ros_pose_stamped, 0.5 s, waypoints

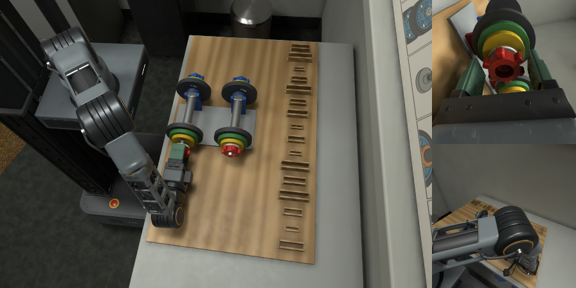R 351 -166 94, 2 100 1, 2 -1 100, 67. Base. Camera 575 -585 1006, -12 45 -89, 99 12 -7
pose: {position: {x: 0.3508, y: -0.1661, z: 0.0945}, orientation: {x: 0.016, y: 0.705, z: 0.709, w: 0.002}}
gripper: {position: 0.0671}
base: {forward: 0.0000, left: 0.0000, turn_left: 0.000}

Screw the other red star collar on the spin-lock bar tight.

pose: {position: {x: 0.3508, y: -0.1661, z: 0.0946}, orientation: {x: 0.010, y: 0.706, z: 0.708, w: 0.008}}
gripper: {position: 0.0282}
